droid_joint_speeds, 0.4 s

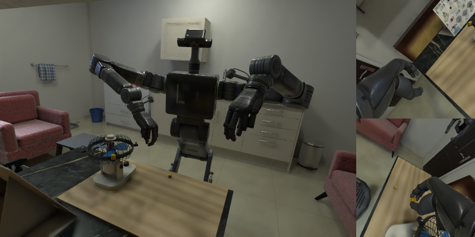R joints 118 46 -125 121 97 -30 -1, 395 -88 933, 0 1 -100, 36 93 1, 7, tips 15 34 124, 24 56 126, 6 56 125, -10 42 56, -22 42 51. L joints 99 57 -75 96 86 -73 16, 539 259 1082, 0 -1 -100, -91 42 0, 36, tips 15 -21 125, 23 -72 125, 6 -72 126, -10 -40 66, -21 -39 59. Torso joints 272. Base. Camera 1086 239 1267, -92 -27 -28, -30 95 6

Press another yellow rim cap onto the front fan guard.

[0.25, 0.28, 0.05, -0.05, 0.12, -0.29, 0.15, 1.00, 0.000, 0.000, 0.000, 0.000, 0.000, 0.000, 0.000, 0.000, 0.000, 0.000, 0.000, 0.000, 0.000, 0.000, 0.000, 0.00, 0.00, 0.00, -0.01, 0.00, 0.00, 0.00, 0.63, 0.000, 0.000, 0.000, 0.000, 0.000, 0.000, 0.000, 0.000, 0.000, 0.000, 0.000, 0.000, 0.000, 0.000, 0.000, 0.000, 0.000, 0.000, 0.000]
